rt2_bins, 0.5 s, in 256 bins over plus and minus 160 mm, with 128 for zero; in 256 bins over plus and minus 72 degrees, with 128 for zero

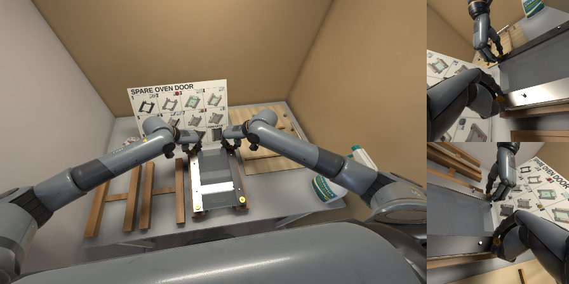R 507 -141 50, -1 -1 -100, 55 84 -1, 13, tips 16 32 123, 25 62 124, 6 61 124, -13 41 57. L 509 27 50, 1 1 -100, -37 93 0, 12, tips 16 -32 124, 25 -63 125, 6 -60 124, -13 -41 58. Base. Camera 121 -10 658, 57 -8 -82, -14 -99 0

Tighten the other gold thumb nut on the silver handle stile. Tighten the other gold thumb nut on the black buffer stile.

0 128 129 128 129 128 26 255 128 128 128 128 128 128 128 128 128 128 130 127 129 128 129 127 128 25 255 128 128 128 128 128 128 128 128 128 128 128 128 128 128 128
